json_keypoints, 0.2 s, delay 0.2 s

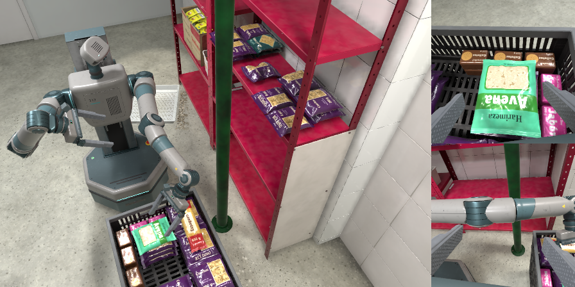R 617 -12 538, -16 78 -60, 97 2 -23, 128. L 868 96 151, 18 -65 -74, -96 -27 1, 126. Camera 1693 59 1499, -64 24 -73, 36 93 -1
{"right": {"points": [635.5, -106.4, 610.1, 544.5, -13.7, 555.2, 688.5, -10.7, 521.1]}, "left": {"points": [847.0, 173.9, 239.8, 798.2, 76.2, 151.5, 938.7, 116.1, 150.5]}}

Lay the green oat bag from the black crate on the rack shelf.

{"right": {"points": [635.7, -106.0, 610.2, 544.7, -13.5, 555.2, 688.7, -10.5, 521.1]}, "left": {"points": [850.8, 147.1, 211.4, 802.5, 50.1, 122.0, 943.0, 90.1, 122.0]}}
